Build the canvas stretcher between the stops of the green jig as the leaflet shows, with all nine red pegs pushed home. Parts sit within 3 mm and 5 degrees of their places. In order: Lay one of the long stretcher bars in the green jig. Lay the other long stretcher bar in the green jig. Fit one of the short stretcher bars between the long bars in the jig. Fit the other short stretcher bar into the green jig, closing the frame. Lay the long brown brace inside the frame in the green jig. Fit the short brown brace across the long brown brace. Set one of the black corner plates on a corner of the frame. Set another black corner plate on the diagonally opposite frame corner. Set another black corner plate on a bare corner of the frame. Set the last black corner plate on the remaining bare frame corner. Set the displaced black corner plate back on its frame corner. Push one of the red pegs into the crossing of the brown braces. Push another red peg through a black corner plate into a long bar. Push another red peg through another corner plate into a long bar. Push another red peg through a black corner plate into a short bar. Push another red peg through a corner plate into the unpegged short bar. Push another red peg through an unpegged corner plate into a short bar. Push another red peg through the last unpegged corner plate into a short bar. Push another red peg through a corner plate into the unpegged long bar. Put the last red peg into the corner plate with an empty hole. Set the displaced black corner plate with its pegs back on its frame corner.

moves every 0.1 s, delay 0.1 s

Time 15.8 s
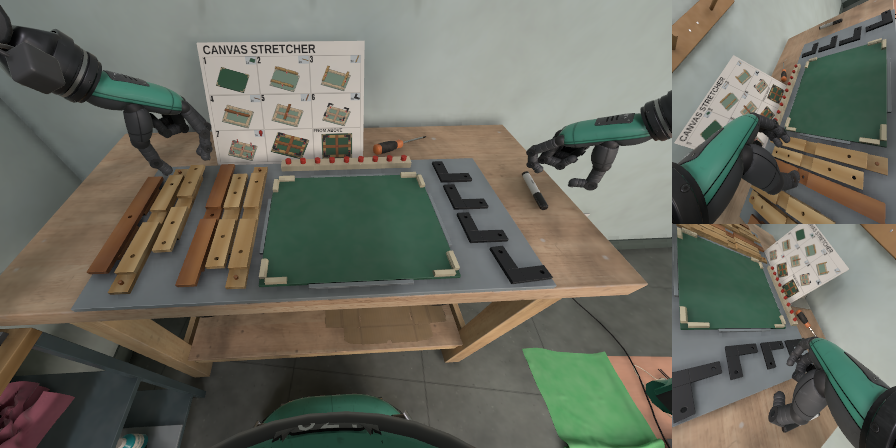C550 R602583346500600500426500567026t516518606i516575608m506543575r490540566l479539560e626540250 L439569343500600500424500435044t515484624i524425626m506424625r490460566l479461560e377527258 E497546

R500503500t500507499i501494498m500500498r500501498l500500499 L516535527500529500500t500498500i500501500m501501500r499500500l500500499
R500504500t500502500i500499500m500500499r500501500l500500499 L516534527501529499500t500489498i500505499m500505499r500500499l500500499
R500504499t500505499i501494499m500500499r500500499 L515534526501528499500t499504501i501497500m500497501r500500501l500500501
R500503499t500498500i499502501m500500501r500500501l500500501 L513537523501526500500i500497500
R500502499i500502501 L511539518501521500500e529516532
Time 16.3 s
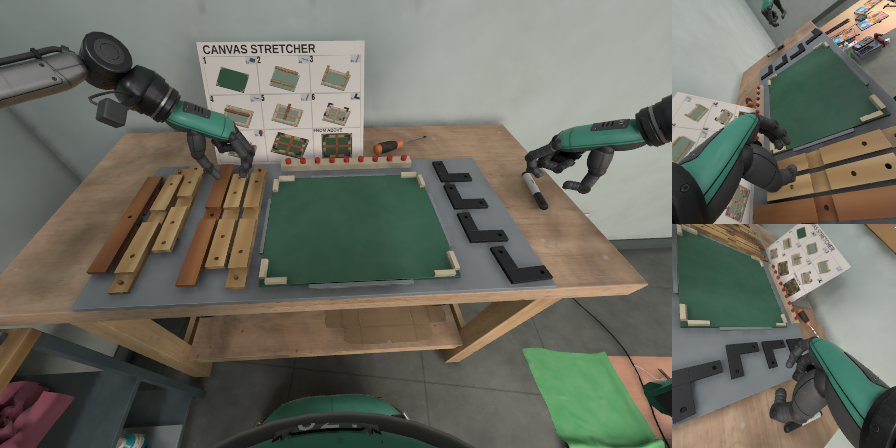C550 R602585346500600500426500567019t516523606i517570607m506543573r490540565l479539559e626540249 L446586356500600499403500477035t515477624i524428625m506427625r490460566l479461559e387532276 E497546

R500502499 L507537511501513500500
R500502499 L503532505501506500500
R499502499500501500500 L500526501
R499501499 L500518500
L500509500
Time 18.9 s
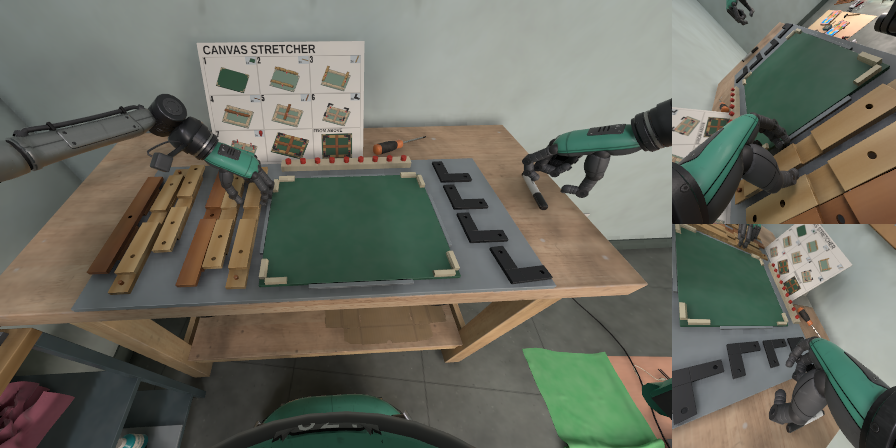C550 R602586346500600500426500568023t516520606i517573608m506543574r490541566l479539560e626539249 L448609361500600500400500495041t515481625i523425625m506425625r490460566l479461560e397544287 E497546

hold
L501503500
L501505500
L501506500
L501505500
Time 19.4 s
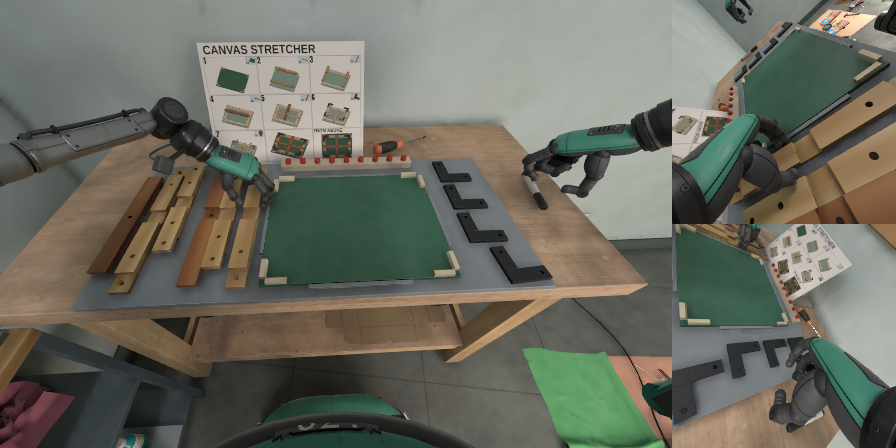C550 R602586346500600500426500568023t516520606i517573608m506543574r490541566l479539560e626539249 L449611361500600500400500495041t515481625i523425625m506425625r490460566l479461560e398545287 E497546

hold
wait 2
Lt500494500i500504500m500505500
hold
Lt500494500i500504500m500505500
Lt500500499i500504500m501500500
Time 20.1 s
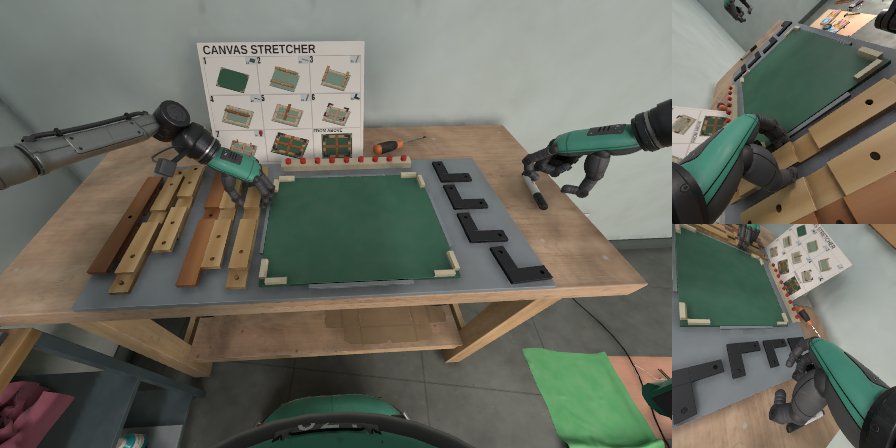C550 R602586346500600500426500568023t516520606i517573608m506543574r490541566l479539560e626539249 L449612361500600500400500495034t515477625i524429625m506429626r490460566l479461560e398545287 E497546

Lt501494499i500502500m500503499r500500499
Lt502481495i499507498m500508497r500500497l500500498
Lt503470491i499512497m499513495
Lt503468489i498514496m499515495r500500497l501500497
L500498500i498515496r500500497
L500494500m500516494r500500497l501499497e500493501
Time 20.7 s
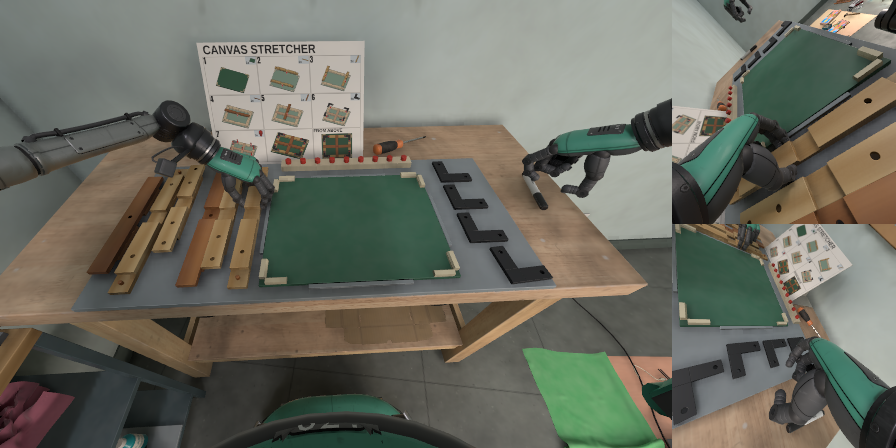C550 R602586346500600500426500568023t516520606i517573608m506543574r490541566l479539560e626539249 L449612361500600500400500495030t515475624i523429625m506429625r490460563l479461557e398545287 E497546

L502483500500498500500i499515496r500500497
L505468502500495500500r500500497l500500498
L514465505500487500500r500499497l500500498
L527474509499476500500
L535487512499468500500r500499498l500499498e503483503
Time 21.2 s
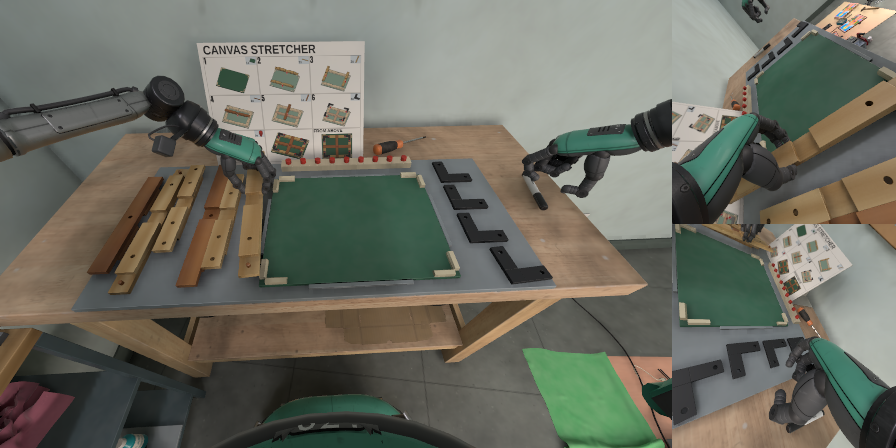C550 R602586346500600500426500568023t516520606i517573608m506543574r490541566l479539560e626539249 L455599363500600500403500475030t515475624i524430625m507430625r490459558l479460553e397538286 E497546

L538495514499466499500e508480506
L538498514500466499500
L538500513500466499500r499499499l500499499
L537499513500466499500
L536500513500466499500
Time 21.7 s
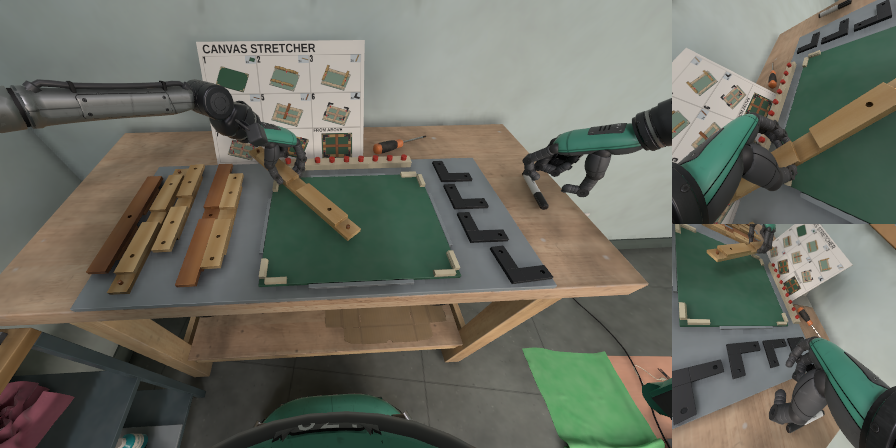C550 R602586346500600500426500568023t516520606i517573608m506543574r490541566l479539560e626539249 L473598370502600499431500427030t515475624i524430625m507430625r490459557l478459552e403528290 E497546

L537500513500467500500r500498499e543478517
L538500513500466500500e546489517
L536501514500467500500e549496516
Re500499500 L532503513500470500500e546505514
L527509510500476500500e536518511
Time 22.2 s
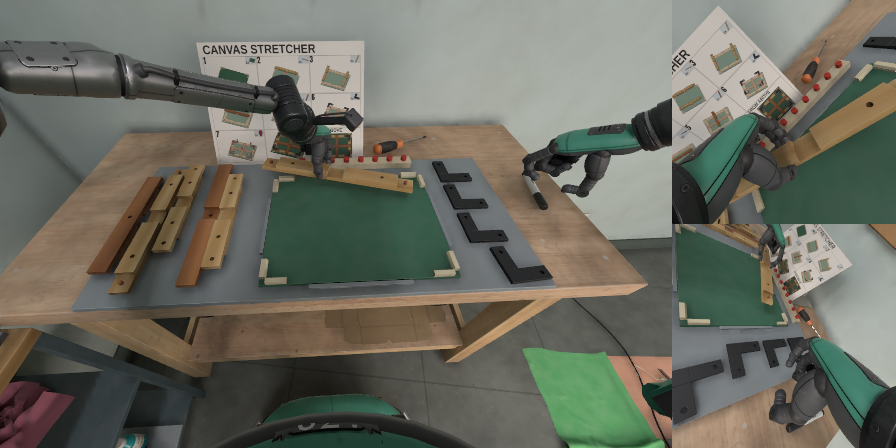C550 R602586346500600500426500568023t516520606i517573608m506543574r490541566l479539560e626539249 L494599378503600500489500401030t515475624i524430625m507430625r490457556l478458551e429520300 E497546

L518515506500484500500e523524508
L509516503500491500500e512519504
Le504511502
hold
L500498500501500500500
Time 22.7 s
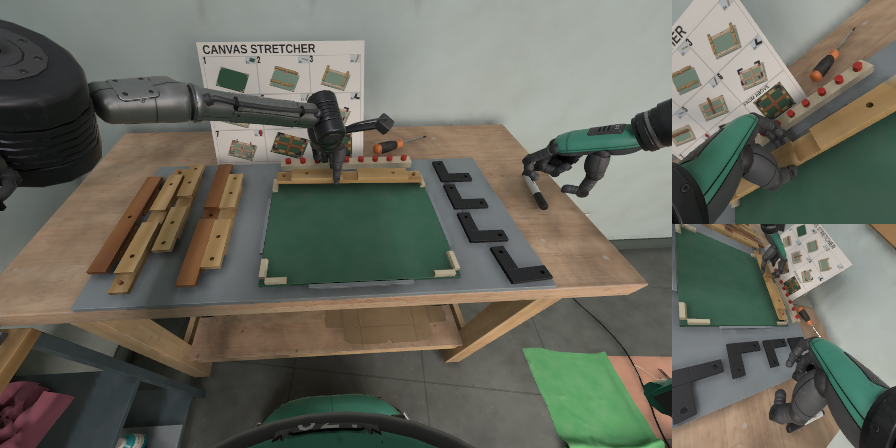C550 R602586346500600500426500568023t516520606i517573608m506543574r490541566l479539560e626539249 L499604379503600500506500400030t515475624i524430625m507430625r490457556l478458551e436528302 E497546

hold
L500500500
hold
hold
hold
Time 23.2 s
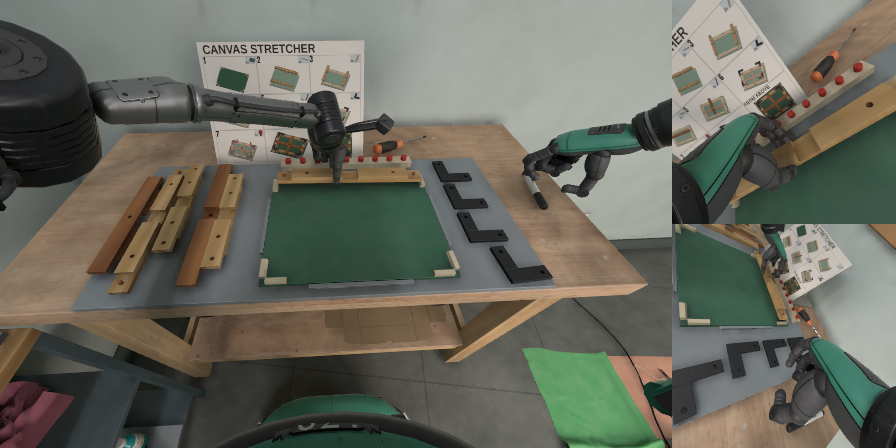C550 R602586346500600500426500568023t516520606i517573608m506543574r490541566l479539560e626539249 L499604379503600501506500400030t515475624i524430625m507430625r490457556l478458551e436528302 E497546

L499502499500500499500
L499506499501500498500e495506500
L499508499e494510500
L499508499e497511501
L500507499e498508500
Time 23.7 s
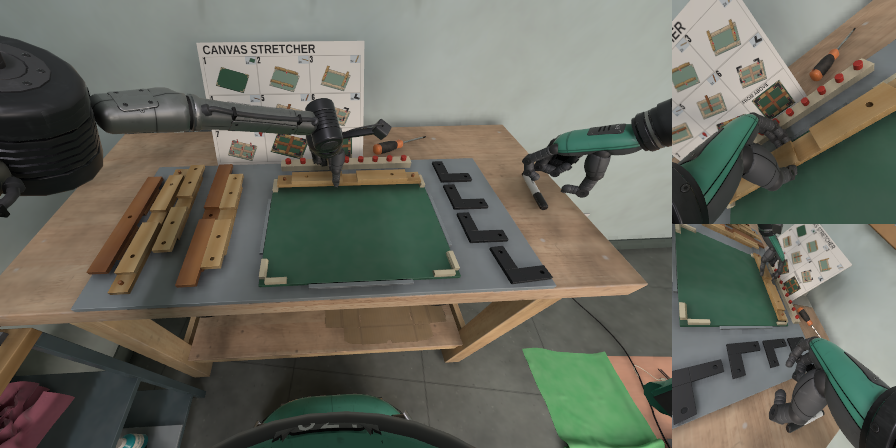C550 R602586346500600500426500568023t516520606i517573608m506543574r490541566l479539560e626539249 L498607379505600501506501400030t515475624i524430625m507430625r490457556l478458551e435531303 E497546

L500506500
L500504501
L500502501
L500501502
L500500502
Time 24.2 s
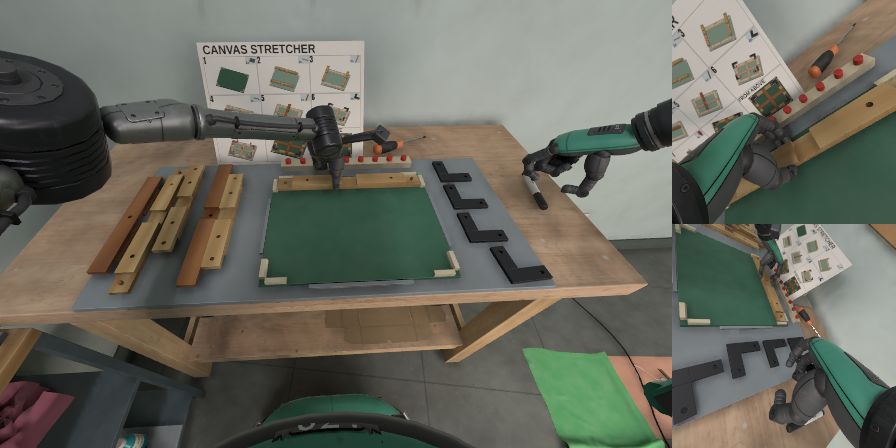C550 R602586346500600500426500568023t516520606i517573608m506543574r490541566l479539560e626539249 L498610380505600501506501400030t515475624i524430625m507430625r490457556l478458551e435534303 E497546

hold
Lm498515495
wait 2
L499500501t502484496i499507499m500507498
Lt501500500i501500500m501500500
Lt500501500i500499500m501499500
Lt500501500i500498500m501498500
Lt500501500i500498500m500498500
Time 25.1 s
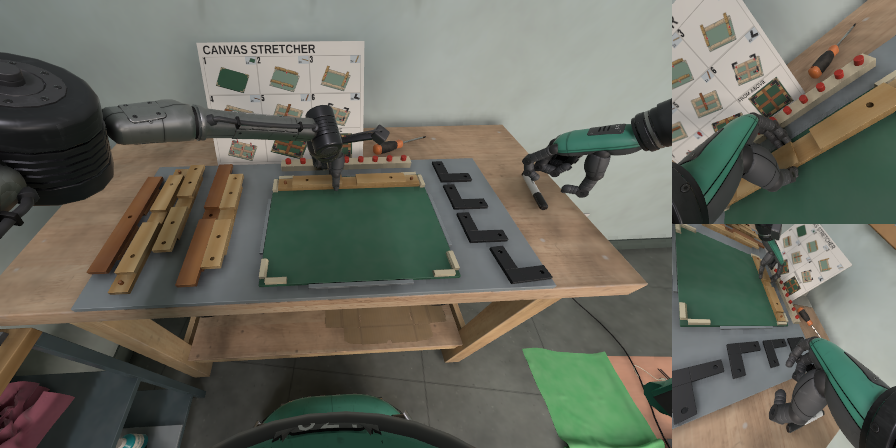C550 R602586346500600500426500568023t516520606i517573608m506543574r490541566l479539560e626539249 L498610380505600501506501400035t515479625i524428625m507428625r490457556l478458551e435534303 E497546

Lt500501500i500497500m500497500
Lt500503500i500497500
L500500500t500503499i500499500
hold
Lt500501500r500502504l501502502
L500491499r500501503l500501503
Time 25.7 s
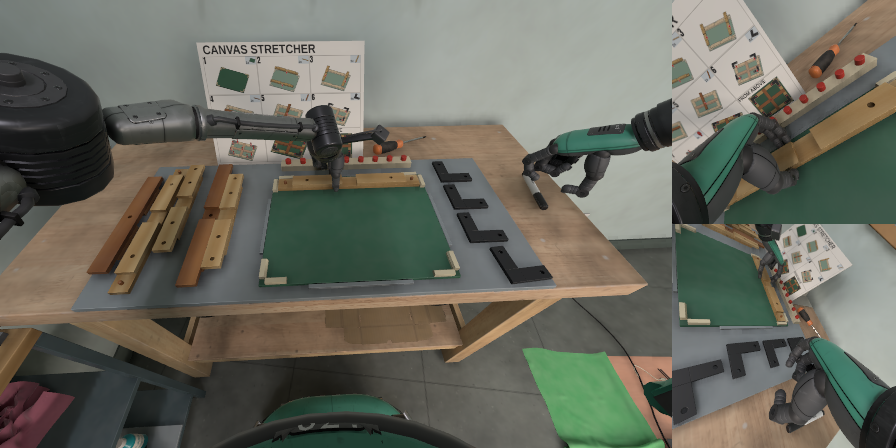C550 R602586346500600500426500568023t516520606i517573608m506543574r490541566l479539560e626539249 L498610380505600501506501400041t515482624i524426625m506426625r490457556l478458551e435534303 E497546

L498477499500501500500i500499500m500499500r500502507l501502506
L485470497500506500500t500499500r500500504
L465472493501515500500r500500504l500500503e455480488
L448482489500522500500r500500502l500500502
L439491487500526501500r500500502l500500502
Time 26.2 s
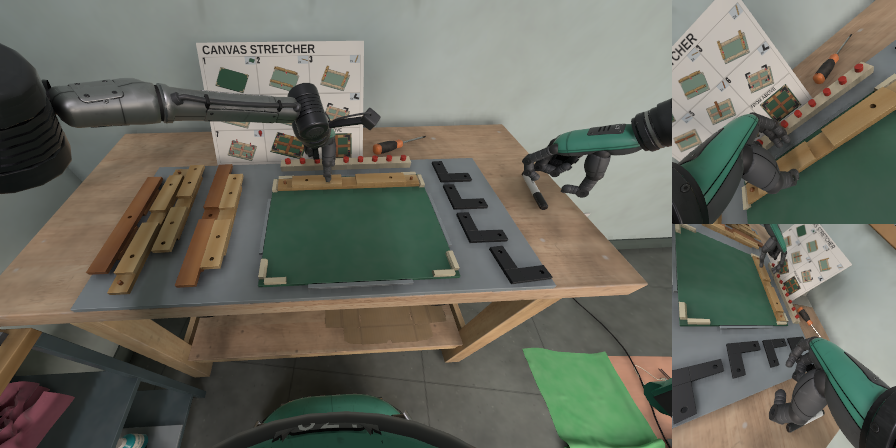C550 R602586346500600500426500568023t516520606i517573608m506543574r490541566l479539560e626539249 L489598378505600502491502400042t515481624i524425625m506425625r490459563l478460557e418526298 E497546

L437497487500528501500
L437499487500528501500r500501501e449507469
L437500487500528500500r500501501e455512467
L437500487500528500500e463518470
L436501487500529501500r500500501e471520473
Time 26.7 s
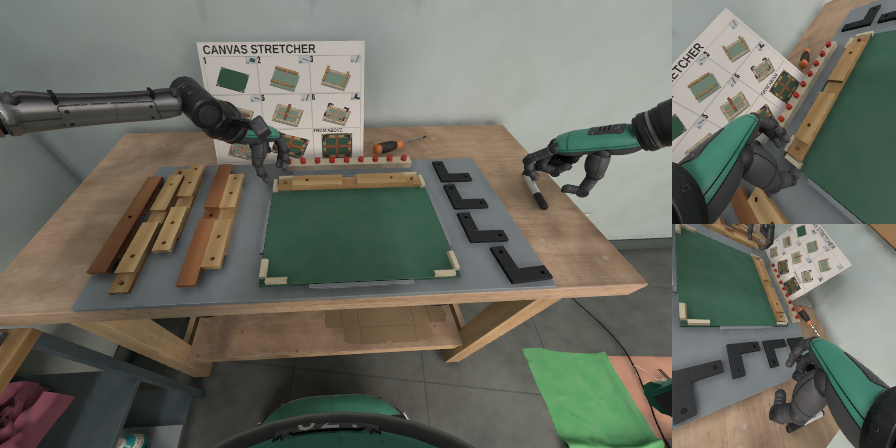C550 R602586346500600500426500568023t516520606i517573608m506543574r490541566l479539560e626539249 L456597371503600500444502417041t515481624i524425625m506425625r490460565l478461559e392532282 E497546

L436501487500529501500e479519478
L436500487500528501500e486514483
L436500487500528501500e493511491
L437500487500528501500e499508498
L437501486500528501500e504507505
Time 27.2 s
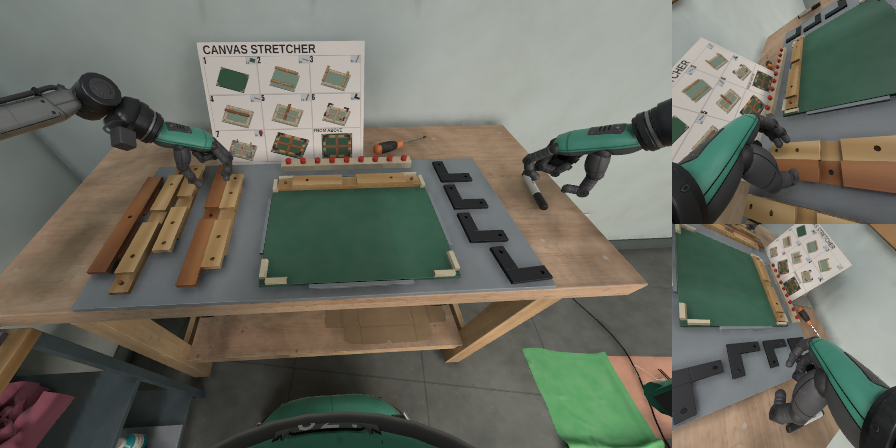C550 R602586346500600500426500568023t516520606i517573608m506543574r490541566l479539560e626539249 L422597364500600500411500455041t515481624i524425625m506425625r490459566l478461559e386539275 E497546

L441503487500526501500e509506511
L449508489500523501500e514506518
L463514492500517501500
L480520495499510501500
L492518498
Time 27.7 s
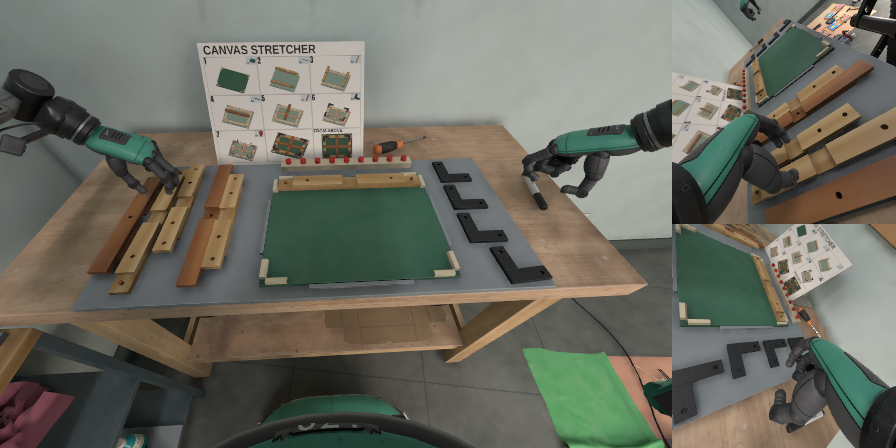C550 R602586346500600500426500568023t516520606i517573608m506543574r490541566l479539560e626539249 L397601358500600501400500493041t515481624i524425625m506425625r490459566l478461559e391543281 E497546

hold
hold
L500500500
hold
hold
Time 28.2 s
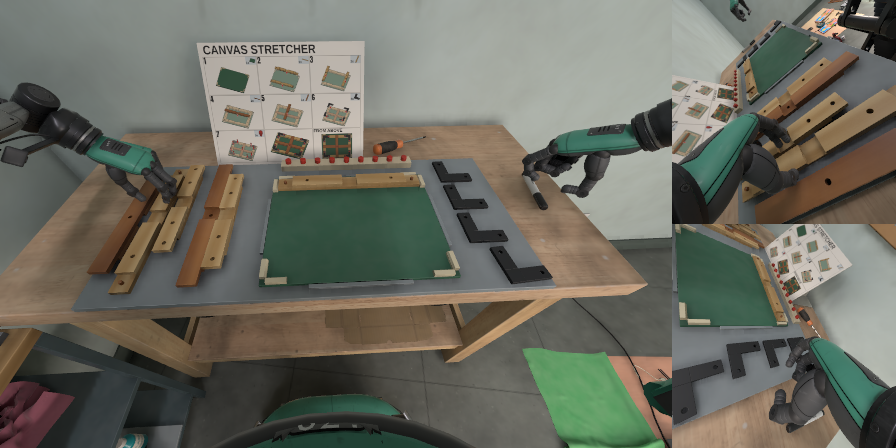C550 R602586346500600500426500568023t516520606i517573608m506543574r490541566l479539560e626539249 L395605358499600500400499495041t515481624i524425625m506425625r490459566l478461559e393544282 E497546

hold
hold
L500504499
L499508498
L499509498
L499508499
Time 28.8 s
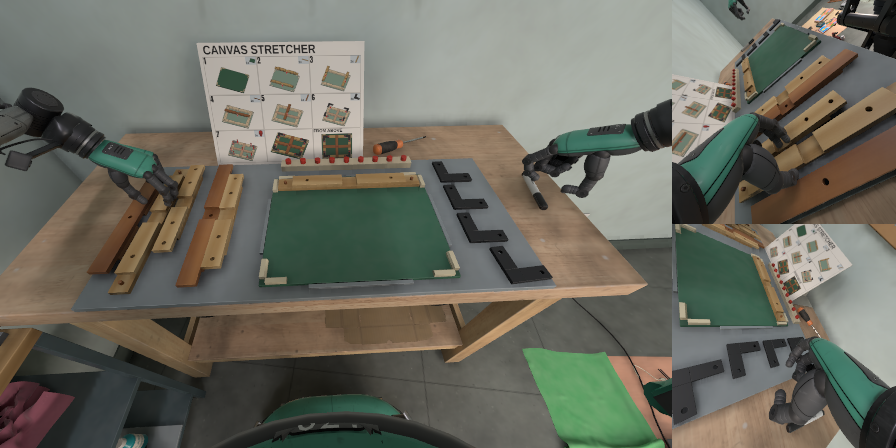C550 R602586346500600500426500568023t516520606i517573608m506543574r490541566l479539560e626539249 L395608357499600500400499495041t515481624i524425625m506425625r490459566l478461559e393545282 E497546

L497505500
L495501500
L494500499
L493500499
L493500499
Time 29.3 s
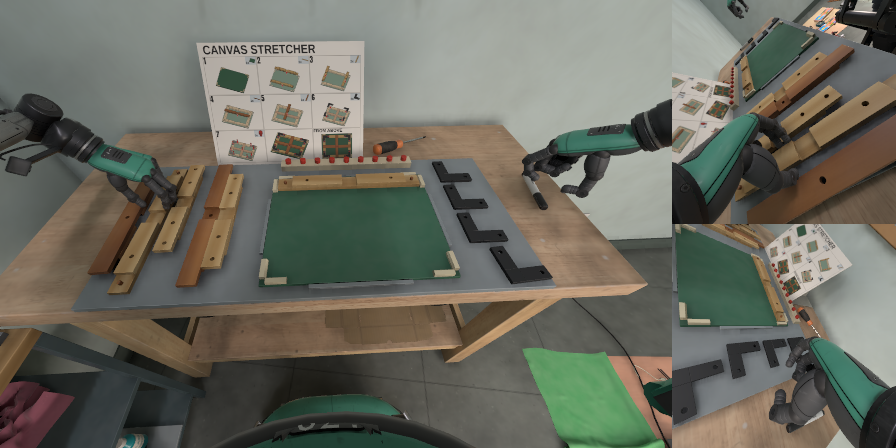C550 R602586346500600500426500568023t516520606i517573608m506543574r490541566l479539560e626539249 L393609357499600500400499494041t515481624i524425625m506425625r490459566l478461559e393546283 E497546

L495500500
hold
L501501500
L502503500
L502506500
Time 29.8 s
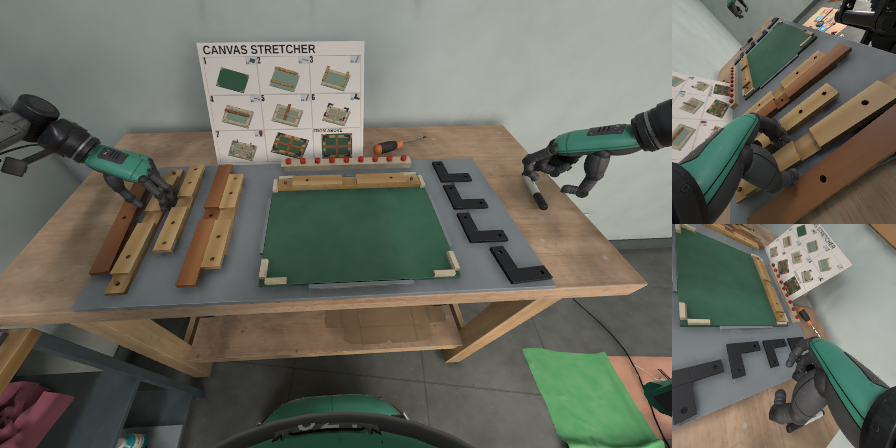C550 R602586346500600500426500568023t516520606i517573608m506543574r490541566l479539560e626539249 L392609357499600500400499495041t515481624i524425625m506425625r490459566l478461559e395546284 E497546

L501507500
L501506500
L501503500
hold
hold
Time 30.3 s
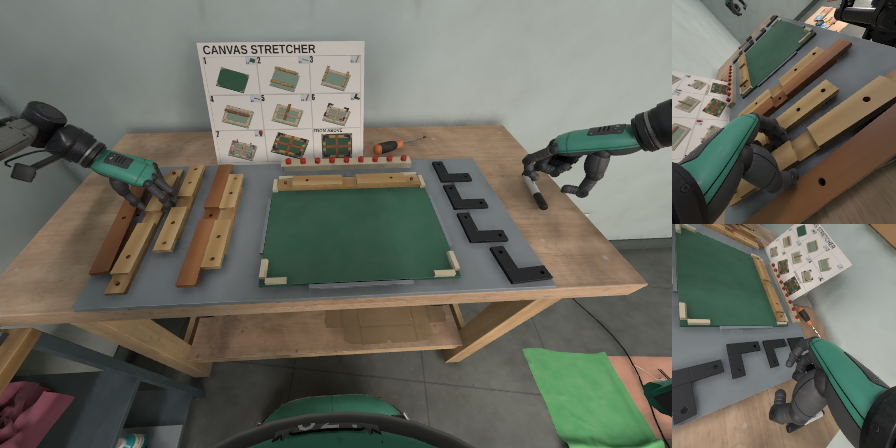C550 R602586346500600500426500568023t516520606i517573608m506543574r490541566l479539560e626539249 L393612357499600500400499495041t515481624i524425625m506425625r490459566l478461559e395548284 E497546

Lt500497500i500502500m500502500
Lt500495500i500505500m500505500
hold
Lt500496500i500505500m500505500
Lt500501500i500501500m499500500
Lt501489498i499505499m500504499r500500499l500500499
Lt502476493i499510497m500509496r500500497l500500497
Lt503468489i498514496m500514495l501500497
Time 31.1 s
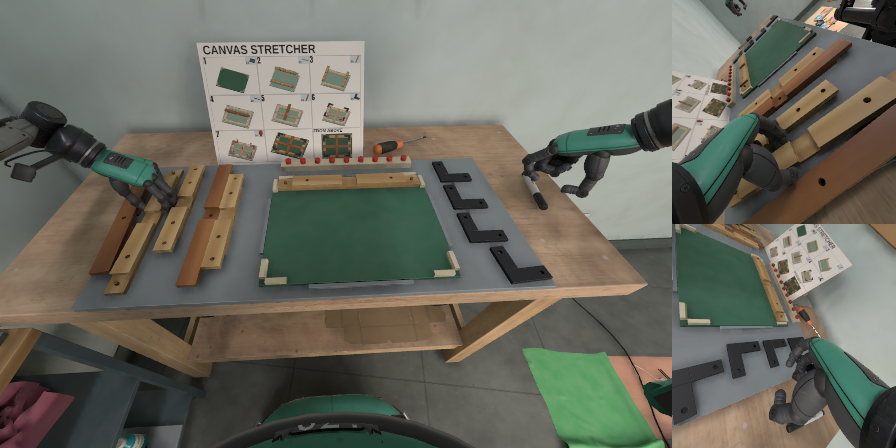C550 R602586346500600500426500568023t516520606i517573608m506543574r490541566l479539560e626539249 L393612357499600500400499495032t515477624i524430625m506430625r490459565l478461559e395548284 E497546

L500499500t503470490i498515496m499514495r500500497
L500496500i498516496m499515495r500500497l501499498
L500489500l501499498
L503475499500499500500r500500497l500500498
L507465497500497500500r500500497l500500498
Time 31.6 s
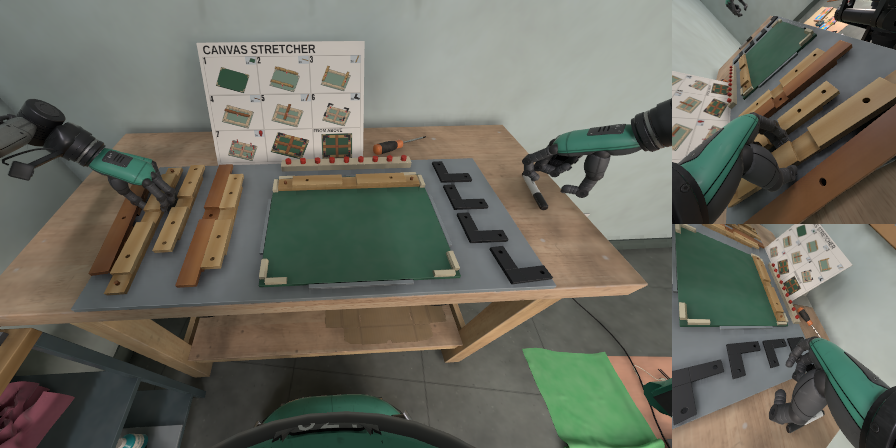C550 R602586346500600500426500568023t516520606i517573608m506543574r490541566l479539560e626539249 L393609357499600500400499494030t515476624i523430625m506431625r490460561l479460555e393545282 E497546

L519471492500493499500e475483475
L531482488499488499500t503470489r500499497l500499498e473486468
L539490485499484499500
L547495482500481499500
L554497480500478499500r499499499l500499499
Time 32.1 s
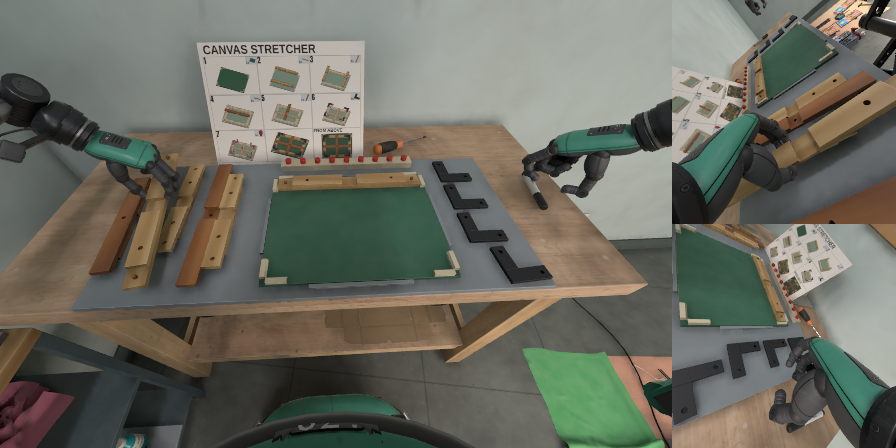C550 R602586346500600500426500568023t516520606i517573608m506543574r490541566l479539560e626539249 L407598352499600500403499475030t515475624i523430625m506430625r490459557l479459552e380539266 E497546

L559499478499477499500
L560499478500477498500
L559499479500477498500e495493488
L559499479499477498500r500499499
L559499478499477499500
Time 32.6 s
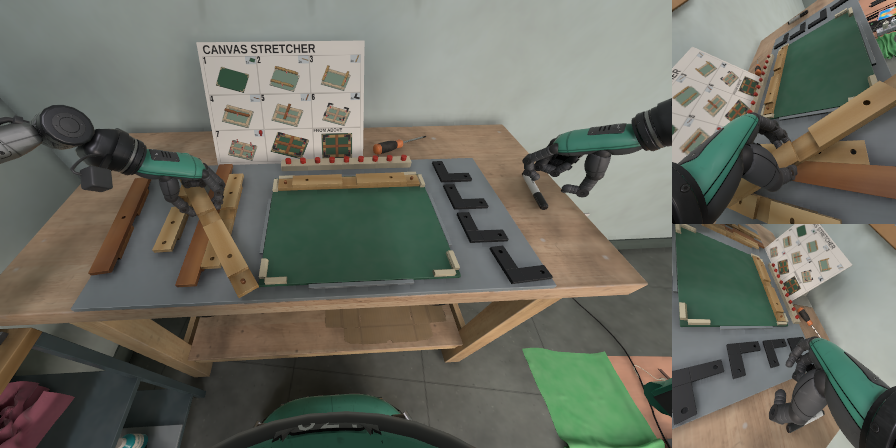C550 R602586346500600500426500568023t516520606i517573608m506543574r490541566l479539560e626539249 L437598342500600500422500437030t515475624i523430625m506430625r490458556l478458551e376537258 E497546

L559500478499476499500
L558500479500476499500
L558499479500476499500
L558499480500476499500e527499544
L558499480500476499500e538501551
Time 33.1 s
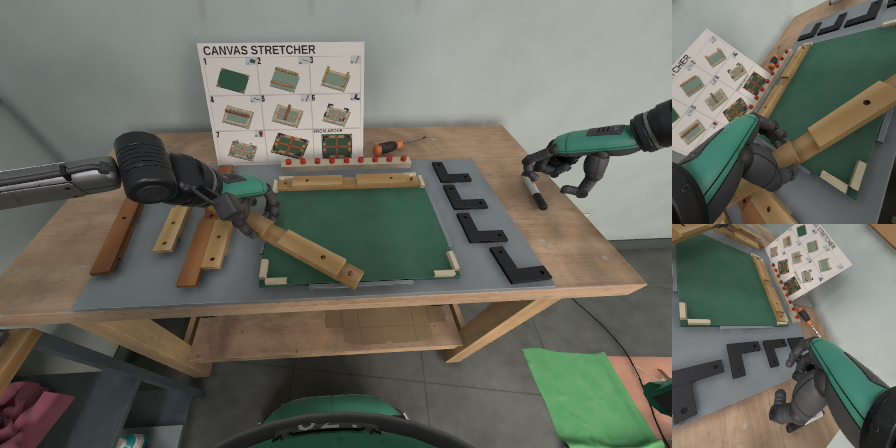C550 R602587346500600500426500568023t516520606i517573608m506543574r490541566l479539560e626539249 L469598330502600500455501411030t515475624i523430625m506430625r490457556l478458551e384536272 E497546

L557500480500476499500e547502553
L555500481500477499500
L549503483500480499500
L540507485499484499500
L525513490499490500500
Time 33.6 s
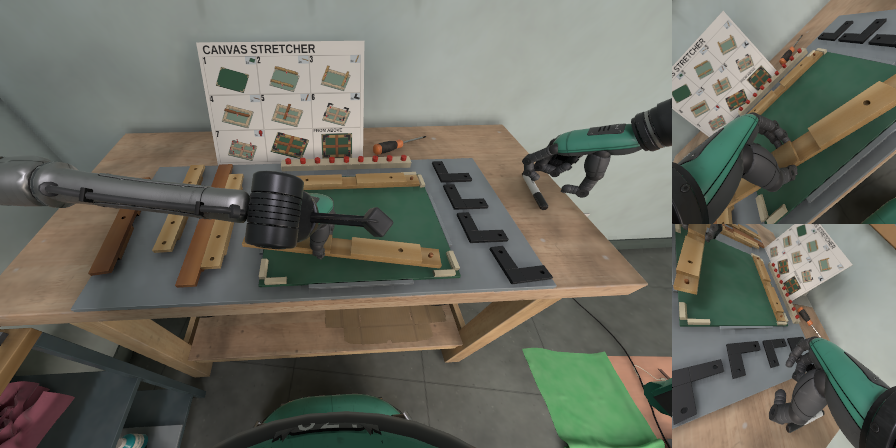C550 R602586346500600500426500568023t516520606i517573608m506543574r490541566l479539560e626539249 L495598322503600501490502400030t515475624i523430625m506430625r490457556l478458551e406538293 E497546

L512516496500495500500e519508508
L503511499e507502503
Le501501500
hold
hold
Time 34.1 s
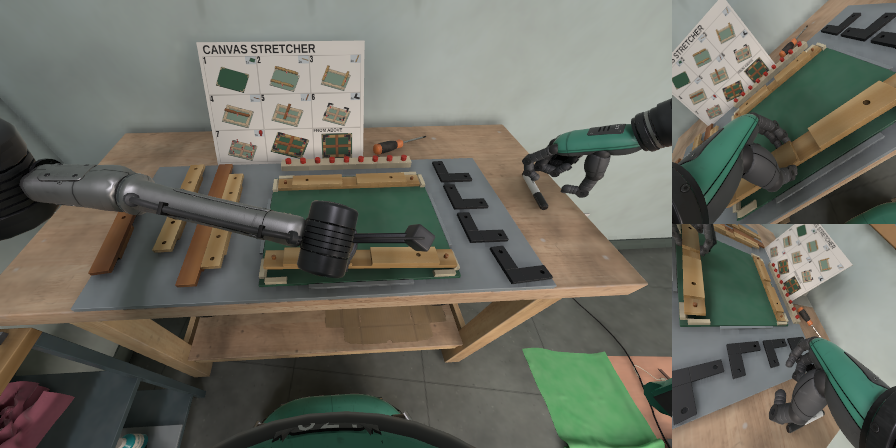C550 R602586346500600500426500568023t516520606i517573608m506543574r490541566l479539560e626539249 L502604319503600501500501400030t515475624i523430625m506430625r490457556l478458551e416542298 E497546

Lt502471490
hold
hold
L500503500500498499500
L500507500499498498500
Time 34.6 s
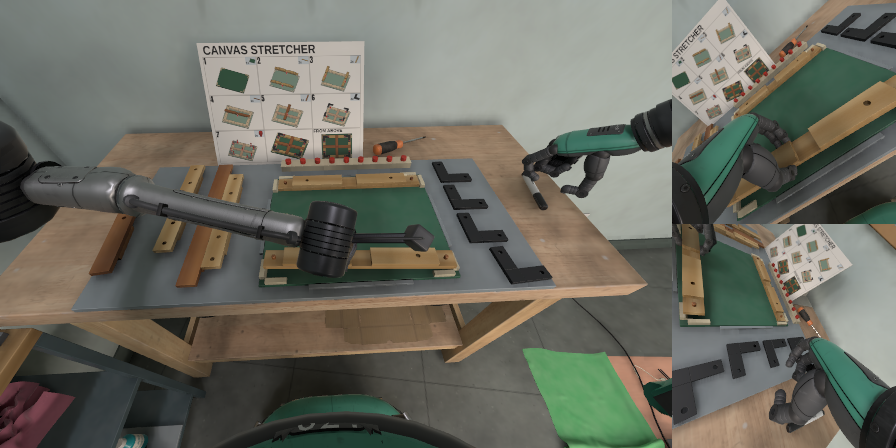C550 R602587346500600500426500568023t516520606i517573608m506543574r490541566l479539560e626539249 L502604319503600501500501400030t515475624i523430625m506430625r490457556l478458551e416543298 E497546

L499509500499498498500
L499509500500498498500
L500509500
L500508500
L500505499
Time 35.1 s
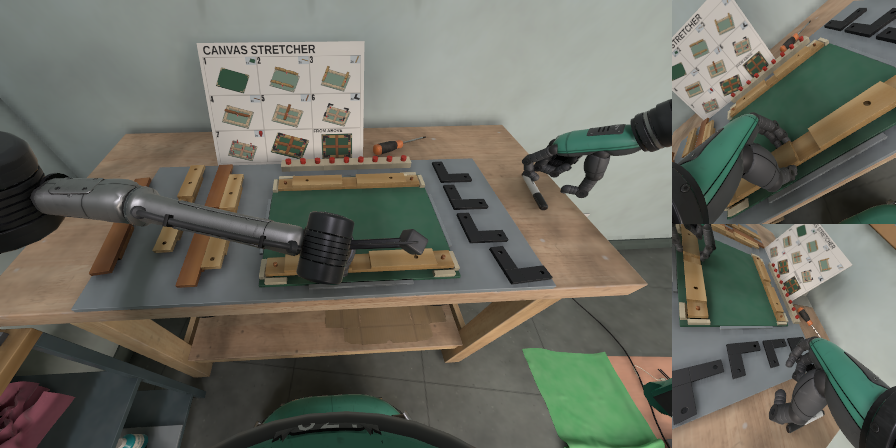C550 R602586346500600500426500568023t516520606i517573608m506543574r490541566l479539560e626539249 L502609319506600501504501400030t515475624i523430625m506430625r490457556l478458551e416546297 E497546

L500502498
L500500497
L500500497
hold
hold
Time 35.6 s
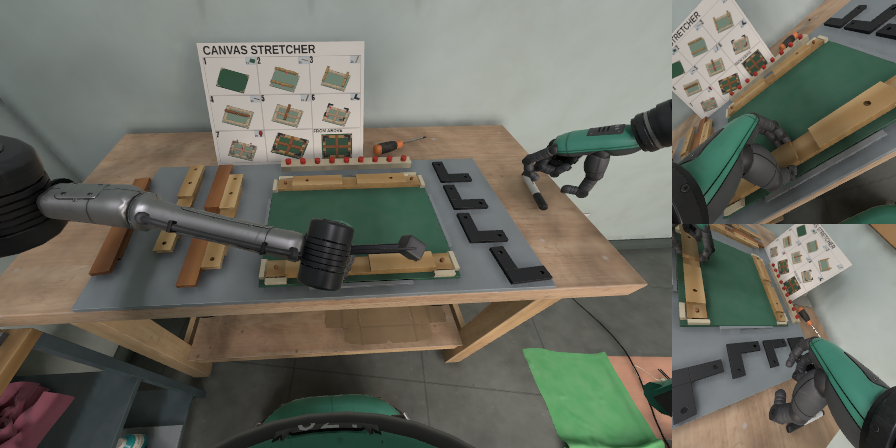C550 R602587346500600500426500568023t516520606i517573608m506543574r490541566l479539560e626539249 L502610319506600501504501400030t515475624i523430625m506430625r490457556l478458551e416546297 E497546

hold
L500501498t501485496i499508498m500508498
Lt500501500i500501500m500501500
Li500499500m500499500
Lt500502500i500499500m500499500
Lt500502500i500498500m500499500
Lt500503500i500498500m500498500
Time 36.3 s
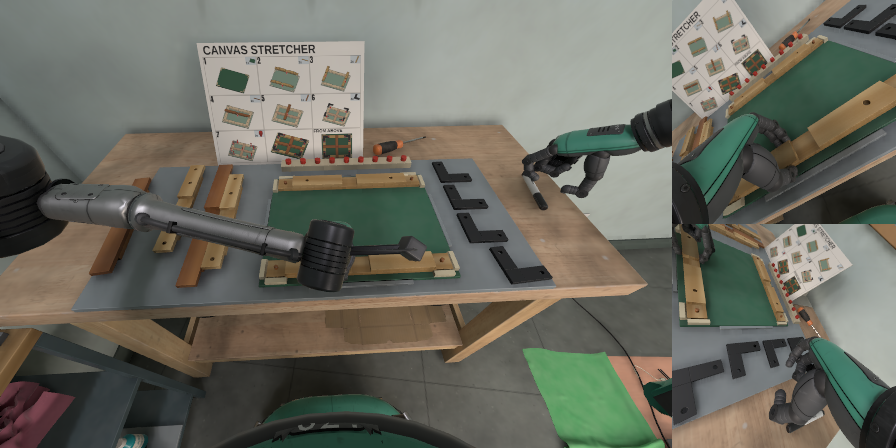C550 R602587346500600500426500568023t516520606i517573608m506543574r490541566l479539560e626539249 L502610318506600501504501400035t515477624i524427626m506427625r490457556l478458551e416547297 E497546

Lt500505500i500497500m500496500r500500503l501502502
Lt500503500m500496500r500501504l500501503
Lm500496500r500502507l501502506
Li500501500l500500504
L499492500r500500504l500500502e499493501
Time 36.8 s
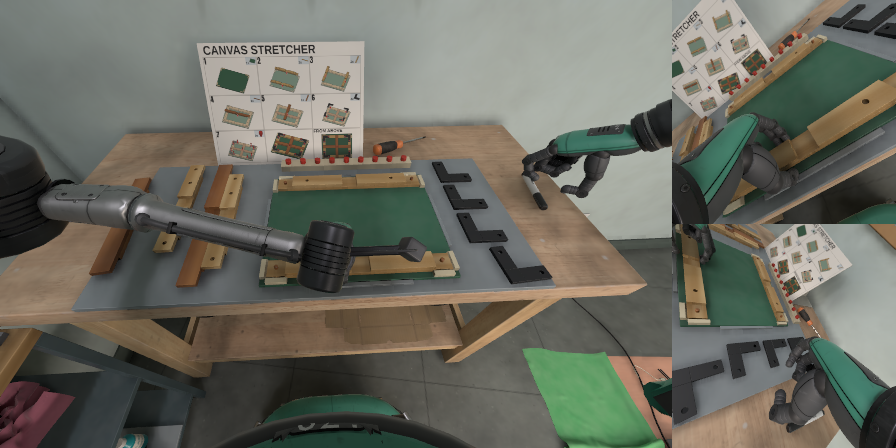C550 R602586346500600500426500568023t516520606i517573608m506543574r490541566l479539560e626539249 L502611318506600501503501400043t515481624i524424626m506423625r490459562l479460556e416547297 E497546

L498478501500501500500r500500502l500500502e497486500
L488470505500506500500m500502500r500500502e482481493
L471471511500514500500m500503500
L455480517500521501500r500500502l500500501
L445490520501525501500
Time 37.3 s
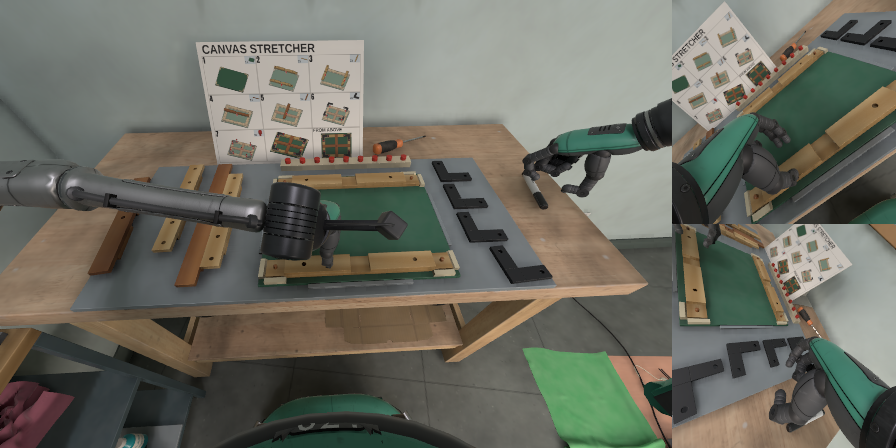C550 R602586346500600500426500568023t516520606i517573608m506543574r490541566l479539560e626539249 L491598322505600500485501401041t515481624i524425626m506425625r490459565l478460558e400538289 E497546

L442498521501526500500e444492445
L442500521500527500500l501501501
L444499522501527501500
L446499521501526501500
L447499521501525501500
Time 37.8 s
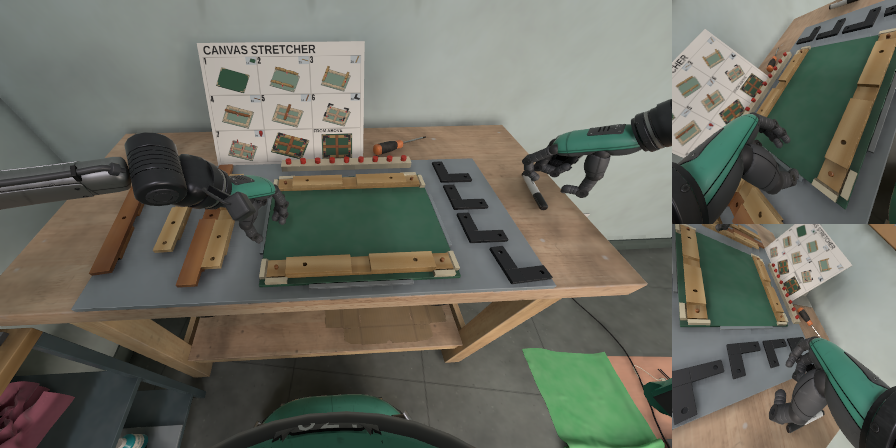C550 R602586346500600500426500568023t516520606i517573608m506543574r490541566l479539560e626539249 L461598333503600498441500419041t515481624i524425626m506425625r490459566l479461560e379535264 E497546

L447500521501525501500
L447501521501525501500
L445500521501527501500
L444500521501528501500
L444500521501528501500e508502516
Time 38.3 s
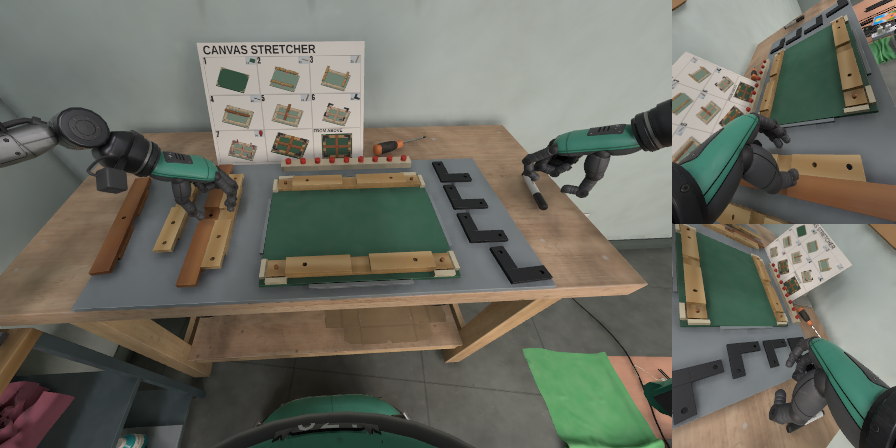C550 R602586346500600500426500568023t516520606i517573608m506543574r490541566l479539560e626539249 L434598343501600499413500450041t515481624i524425626m506425625r490459566l479461560e377537260 E497546

L445501521501526501500e512501523
L451505519501523501500
L461511515501519501500
L477517509501512501500
L490519504500505501500
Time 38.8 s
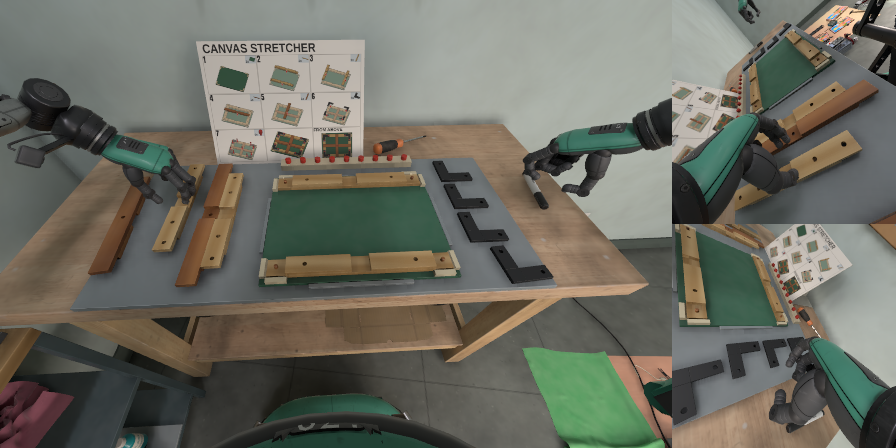C550 R602586346500600500426500568023t516520606i517573608m506543574r490541566l479539560e626539249 L409602352500600500400500490041t515481624i524425626m506425625r490459566l479461560e384541272 E497546

L497512501
hold
hold
hold
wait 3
L500506500
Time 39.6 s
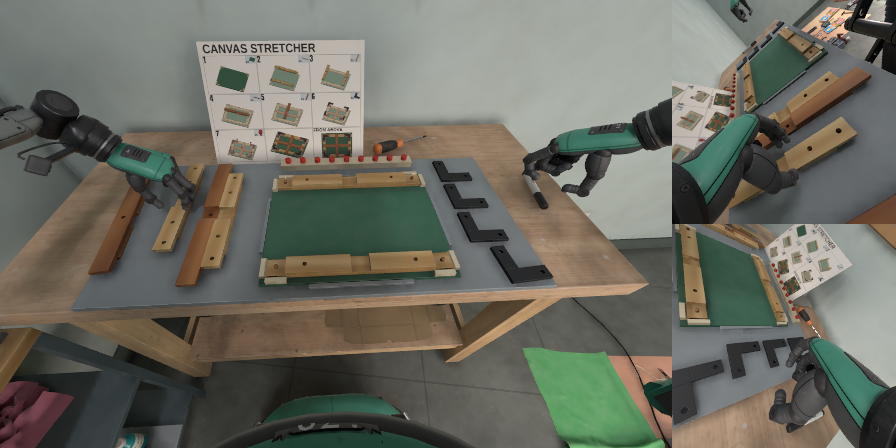C550 R602586346500600500426500568023t516520606i517573608m506543574r490541566l479539560e626539249 L408605353499600500400499491041t515481624i524425626m506425625r490459566l479461560e385542274 E497546

L499513499501500500500
L499516499
L500513500
L501508500
hold
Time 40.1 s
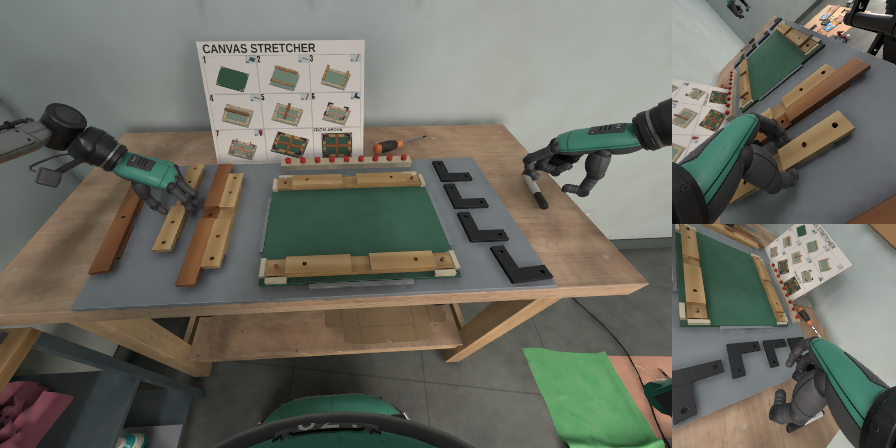C550 R602586346500600500426500568023t516520606i517573608m506543574r490541566l479539560e626539249 L408611353499600500400499491041t515481624i524425626m506425625r490459566l479461560e386545274 E497546

hold
hold
Lt500496500i500506499m500505500
hold
Lt500496500i500505500m500505500
Lt500500501i500501500m500505500
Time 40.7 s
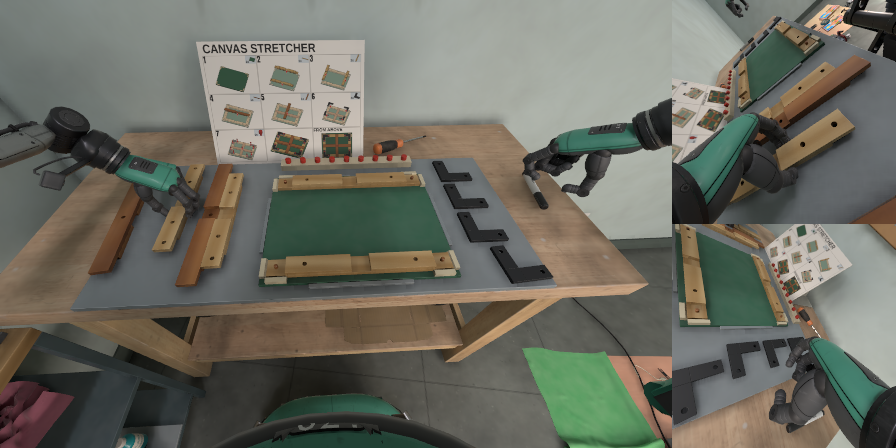C550 R602586346500600500426500568023t516520606i517573608m506543574r490541566l479539560e626539249 L408612353499600500400499491034t515479624i524430625m506429625r490459566l479461560e386545274 E497546

Lt500499500i500499500m500501500
Lt501488498i499504499m500504499r500500498l500500499
Lt502477494i499509498m500508497r500500497l500500497
Lt503472491i499513497m499513495l501500497
L500498500r500500497
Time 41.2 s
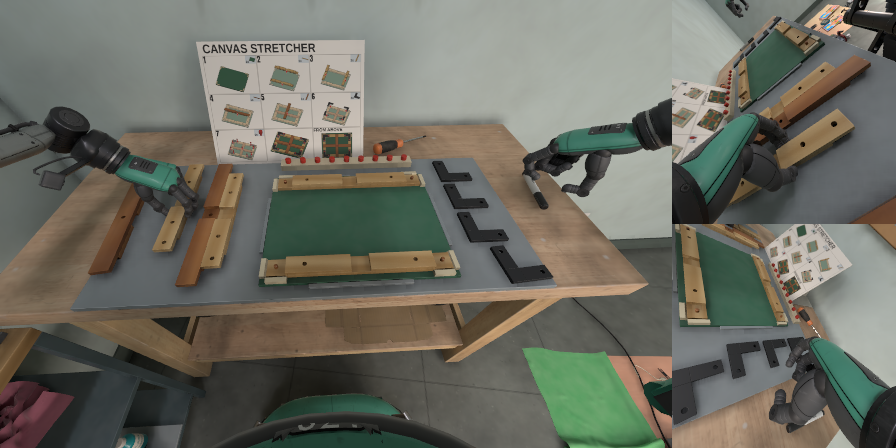C550 R602586346500600500426500568023t516520606i517573608m506543574r490541566l479539560e626539249 L408612353499600500400499491031t515476624i524430625m506430625r490459564l479461557e386545274 E497546

L500494500t502473491i498515496m499515494r500500497l501499497
L502482500e498490499
L506466499r500500497l500500498
L522463498r500500497l500500498
L545475497500501500500
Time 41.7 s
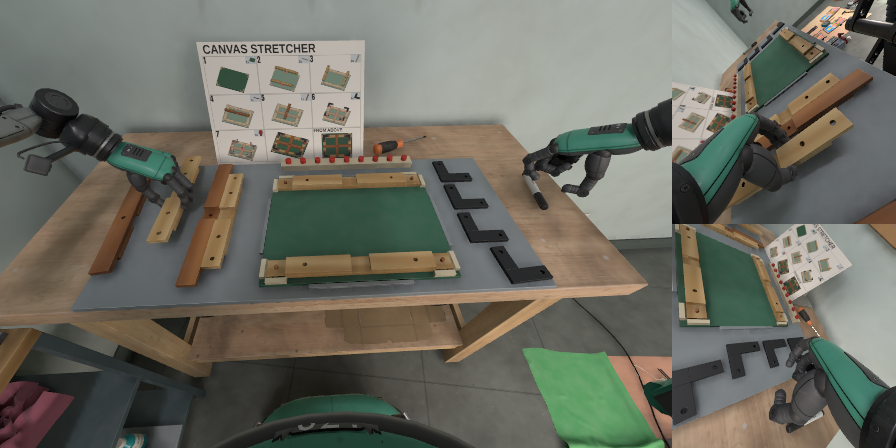C550 R602586346500600500426500568023t516520606i517573608m506543574r490541566l479539560e626539249 L412601353499600501400499491030t515476624i523430625m506431625r490460560l479461554e384540273 E497546

L560488496i499515496r500499497l500499498e502494503
L566496495e505495506
L567499495e509497512
L567500495501500499500e512498515
L566500495t501473491r499499499l500499499e515498518
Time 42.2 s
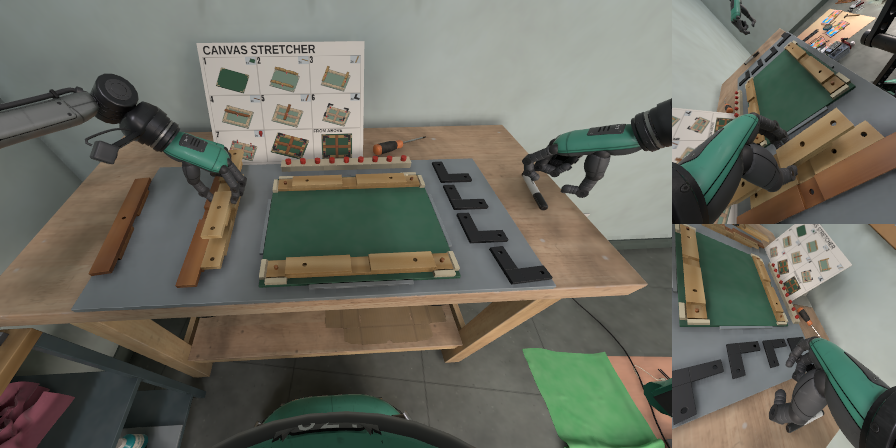C550 R602587346500600500426500568023t516520606i517573608m506543574r490541566l479539560e626539249 L446598351499600501400499492030t515476624i523431625m506431625r490459557l479460552e388538277 E497546

L566499495e519497521
L566500495501501500500e523498523
L567499495e527497524
L567499495e530497524
L566499495e534496524
